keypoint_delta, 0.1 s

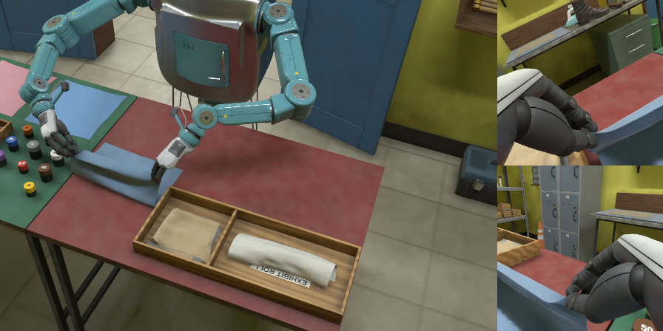R -448 1161 1202, 67 71 -22, -8 -23 -97, 0, tips 15 44 123, 21 54 125, 4 54 125. L -192 1160 1105, -39 92 -1, 39 18 90, 0, tips 15 -39 125, 23 -50 125, 5 -48 126. Base. Camera 2025, 4 70 71, 100 -6 0

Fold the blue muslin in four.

R509503519492506495494503495t501510496i500491496m500497499 L506507521499499485499497486t502481492i497513494m500506497 B500500500
